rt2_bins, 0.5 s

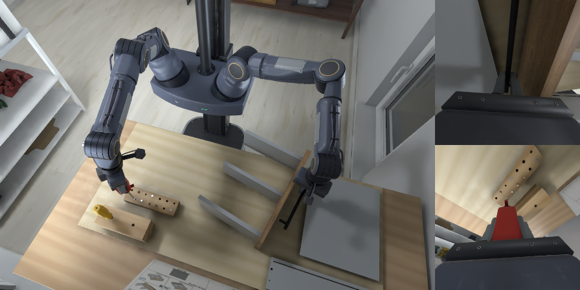R 658 -53 202, 10 -9 -99, 70 71 1, 42. L 450 551 93, -1 -1 -100, -26 -97 2, 11. Base. Camera 854 364 988, -48 -17 -86, -31 95 -2

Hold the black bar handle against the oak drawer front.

0 128 128 134 126 129 128 181 128 128 128 128 128 128 255 128 128 128
